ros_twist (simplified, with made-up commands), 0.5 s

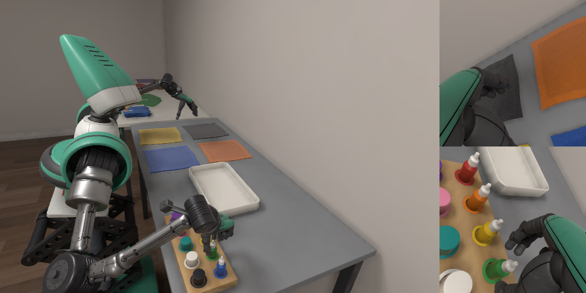R 362 -464 895, 3 -2 -100, 70 71 1, 43, tips 15 18 125, 24 76 125, 7 76 125, -10 40 66, -22 39 59. L 498 325 1013, 1 -1 -100, -97 -26 0, 96, tips 15 12 123, 21 -106 124, 4 -106 125, -13 -107 122, -28 -104 102. Base. Camera 163 -939 1446, 36 83 -43, 93 -37 5

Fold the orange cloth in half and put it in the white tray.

right_twist: {linear: {x: 0.070, y: 0.045, z: 0.094}, angular: {x: 0.02, y: 0.04, z: -0.21}}
right_gripper: {position: 0.043}
right_thumb: {thumb_x: 0.000, thumb_y: 0.000, thumb_z: 0.000}
right_index: {index_x: 0.000, index_y: 0.000, index_z: 0.000}
right_middle: {middle_x: 0.000, middle_y: 0.000, middle_z: 0.000}
right_ring: {ring_x: 0.000, ring_y: 0.000, ring_z: 0.000}
right_little: {little_x: 0.000, little_y: 0.000, little_z: 0.000}
left_twist: {linear: {x: 0.000, y: 0.000, z: 0.000}, angular: {x: 0.00, y: 0.00, z: 0.00}}
left_gripper: {position: 0.096}
left_thumb: {thumb_x: 0.000, thumb_y: 0.000, thumb_z: 0.000}
left_index: {index_x: 0.000, index_y: 0.000, index_z: 0.000}
left_middle: {middle_x: 0.000, middle_y: 0.000, middle_z: 0.000}
left_ring: {ring_x: 0.000, ring_y: 0.000, ring_z: 0.000}
left_little: {little_x: 0.000, little_y: 0.000, little_z: 0.000}
cmd_vel: {linear: {x: 0.000, y: 0.000}, angular: {z: 0.000}}
